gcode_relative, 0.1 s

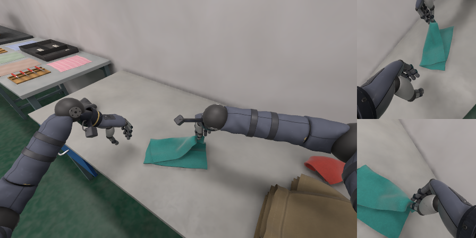R 570 -85 910, 3 0 -100, 100 4 3, 2, tips 16 35 125, 23 51 126, 3 51 127, -12 47 121, -28 49 109. L 546 228 908, 0 0 -100, -64 77 0, 32, tips 15 -23 124, 21 -70 125, 4 -71 125, -12 -71 122, -28 -73 109. Base. Head 0 42. Camera 134 0 1388, 74 0 -67, 0 -100 0

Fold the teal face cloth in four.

T1 G91 G1 X-6.2 Y-1.6 Z-6.4 A0.0 B0.4 C-0.5 S0.0
T2 G91 G1 X0.0 Y0.0 Z0.0 A0.0 B0.0 C0.0 S32.3
